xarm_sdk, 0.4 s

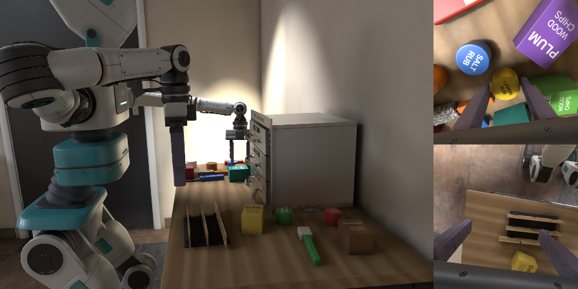R 330 -331 209, 0 0 -100, 0 100 0, 128. L 580 317 35, -6 -20 -98, 96 -28 0, 59. Base. Camera 354 -1058 417, 9 98 -20, 99 -10 -4
right.set_servo_cartesian([329.5, -330.6, 209.2, 180.0, 0.0, 180.0])
right.set_gripper_position(850)
left.set_servo_cartesian([580.1, 316.6, 34.7, 179.9, 12.3, 74.0])
left.set_gripper_position(391)
base.move(0.0, 0.0, 0.0)

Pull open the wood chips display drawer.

left.set_servo_cartesian([579.2, 315.1, 75.9, 179.9, 12.2, 74.0])
left.set_gripper_position(225)
